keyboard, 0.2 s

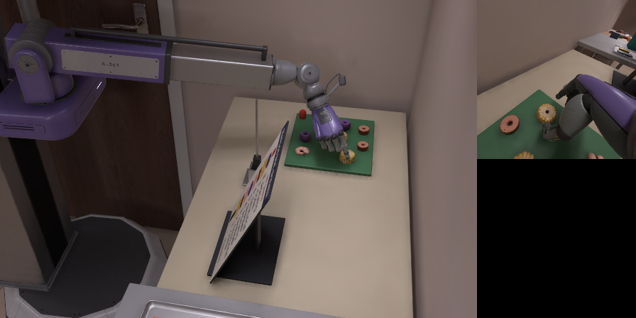R 277 971 1255, 41 91 3, 7 -1 -100, 33, tips 15 12 121, 15 84 123, 7 36 86, -9 32 78, -18 32 70. Base. Camera 1030, -2 63 78, 100 3 0

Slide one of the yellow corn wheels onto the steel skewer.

> d6 f14 x1 index 0 -2 0
